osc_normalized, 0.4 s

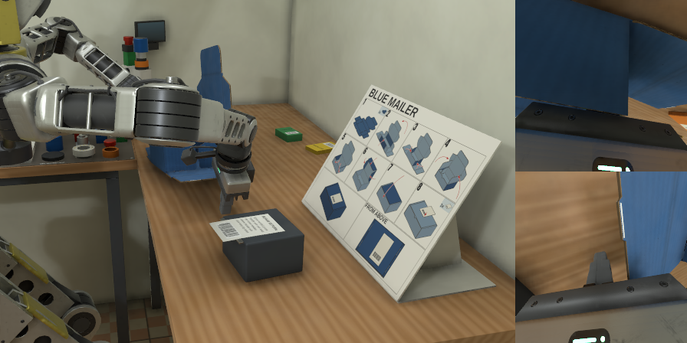R 421 -206 30, 6 37 -93, 14 92 37, 0. L 480 167 35, 58 -27 -77, 15 96 -22, 2. Base. Camera -49 -1215 527, 44 82 -35, 88 -47 2

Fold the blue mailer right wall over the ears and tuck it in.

[0.000, 0.000, 0.000, 0.000, 0.000, 0.000, 0.99, 0.002, -0.014, -0.043, 0.168, -0.022, -0.001, 1.00, 0.000, 0.000, 0.000]
